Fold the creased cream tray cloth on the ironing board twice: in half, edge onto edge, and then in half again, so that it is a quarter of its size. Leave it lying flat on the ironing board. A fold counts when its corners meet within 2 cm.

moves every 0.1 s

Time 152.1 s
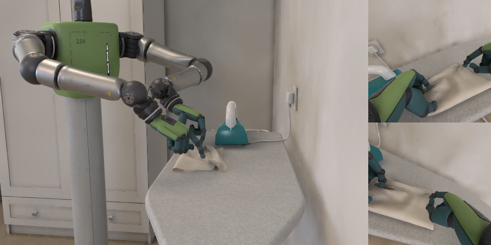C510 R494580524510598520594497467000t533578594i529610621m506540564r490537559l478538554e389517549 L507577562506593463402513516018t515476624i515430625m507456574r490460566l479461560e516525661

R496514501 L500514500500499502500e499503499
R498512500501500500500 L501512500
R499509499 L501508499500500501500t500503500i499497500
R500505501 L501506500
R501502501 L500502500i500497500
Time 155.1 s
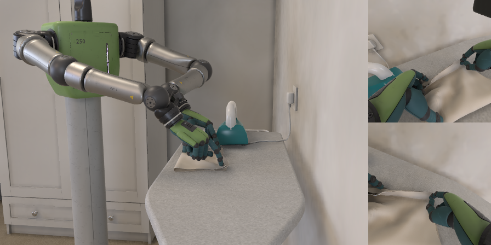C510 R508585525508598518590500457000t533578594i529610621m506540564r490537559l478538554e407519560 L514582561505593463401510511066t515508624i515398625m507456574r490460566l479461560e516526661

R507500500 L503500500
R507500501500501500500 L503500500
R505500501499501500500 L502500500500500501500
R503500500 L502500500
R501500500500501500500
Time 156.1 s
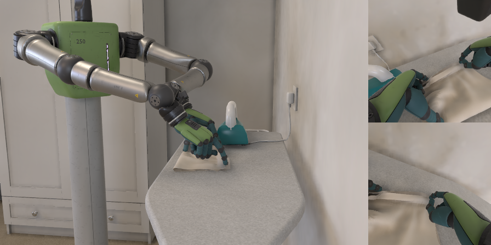C510 R511583525509598517589500454000t533578594i529610621m506540564r490537559l478538554e411518564 L515580561506593464401512512069t515511623i515396624m507456574r490460566l478461560e516526662

R497479497 L497490499501501494500t500498501i500501501m499500500
R494476495 L498492500500500495500t500497501i500501501e500494496
R490476494500499499500e482483482 L498494501500500496500i500501500l501500500
R486477493499499498500 L499494501t500496500i500503500
R482479492499499497500 L499496501t500498501i500503501
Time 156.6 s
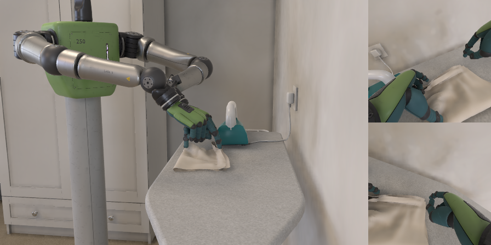C510 R507571522510598516589498455000t533578594i529610621m506540564r490537559l478538554e402511555 L514576562513593464403518513063t515506624i515400625m506456574r490460566l479461559e516523660

R481481492499499496500 L499496501t500493501i500507501m501500499r500500499l500500499
R480482493499499496500 L499497501500499501500t500496500i500505500m501500500r500501500l500500501
R478483494499499497500 L499497502t500495499i500505499l500500501
R477485494499499497500 L498497502500499501500t500493499
R476487495499499497500 L498497502t500496500i500505500
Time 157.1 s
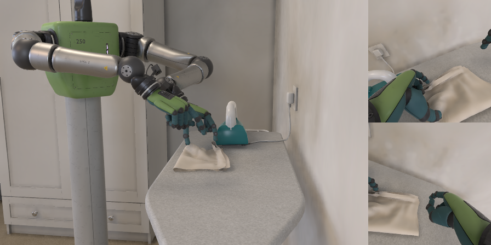C510 R494561518517598514590490457000t533578594i529610621m506540564r490537559l478538554e385506545 L513574562512593464402517511049t515497624i515408625m507456574r490460566l479461560e516523660

R475489497500499497500 L498499501t500495500i500506500r500499500
R475490499500499497500e469492490 L499499502500499500500t500495500i500508500
R480494501499499498500 L498500502t500491500
R485497501 L498501501500499500500t500494500i500506500
R492500501 L498502501i500505500
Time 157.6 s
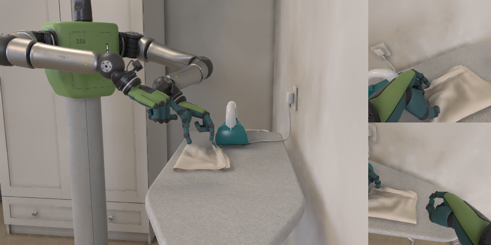C510 R483557518520597513590487458000t533578594i529610621m506540564r490537559l478538554e371503541 L512574563512593464402517510036t515488624i515418625m507456574r490460566l479461560e516523660

L498502501500499501500t500497500i500505500
L498503502500499503500i500505500
L499503501501499505500t500497500i500504500
R500500500500500499500 L500503501501499506500t500496500
L500503500500500506500t500501500i500500501
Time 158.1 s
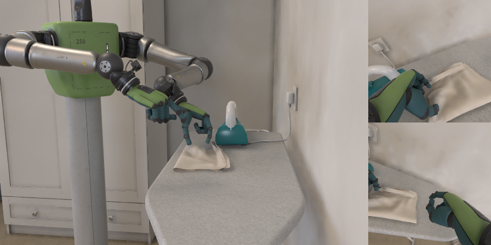C510 R483557518521597513590486458000t533578594i529610621m506540564r490537559l478538554e370503541 L511576564506594465401509508029t515484624i515424625m507456574r490460566l479461560e516524661

L501504500500500506500t500496500i500505500m500500499r500500499l500500499
L501506500501500505500t500498500i500501500m499500500r499500500
L501508500501500503500
L500509500500500502500t500499500m500500501
L500510500
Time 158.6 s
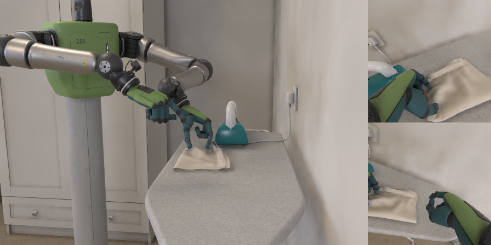C510 R483557518521597513590486458000t533578594i529610621m506540564r490537559l478538554e370503541 L511580564499594466400502509026t515482625i515425626m506457574r489460566l479461559e516526662

L500510500500500501500r501500500e499501500
L500507500
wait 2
Ll500500501
hold
L500501500
L500501499
